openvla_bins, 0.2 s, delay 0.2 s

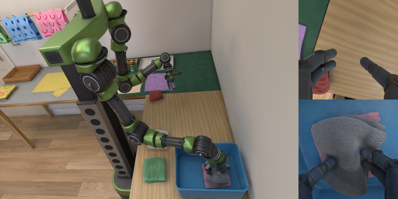R 349 369 1034, 17 73 66, -98 6 18, 43, tips 0 -31 145, 12 29 146, -12 30 147. L 172 -75 1476, 19 77 61, 23 57 -79, 42, tips 0 30 145, 12 -29 147, -12 -29 147. Base. Camera 1062, -17 -73 -66

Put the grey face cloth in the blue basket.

129 128 128 128 128 128 124 128 125 128 128 132 128 128 131 128 128 128 128 128 128 128 86 128 128 128 128 128 128 128 128 128 128 128 128
